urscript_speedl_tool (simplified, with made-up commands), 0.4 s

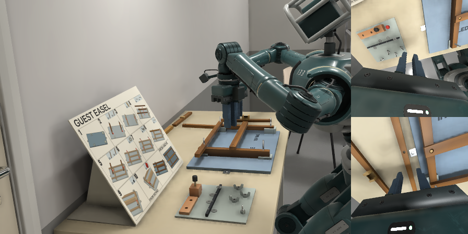R 248 476 1764, 0 100 0, -37 0 -93, 36. L 144 348 1205, 0 100 0, 74 0 68, 16. Base. Camera 1323, -2 26 97, 100 6 0

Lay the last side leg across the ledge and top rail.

right: speedl(in_tool([0.000, -0.004, 0.040, 0.01, 0.02, -0.02]), a=5)
right: rq_move(170)
left: speedl(in_tool([0.000, 0.000, 0.000, 0.00, 0.00, 0.00]), a=5)
left: rq_move(218)
set_base([0.000, 0.000, 0.000])
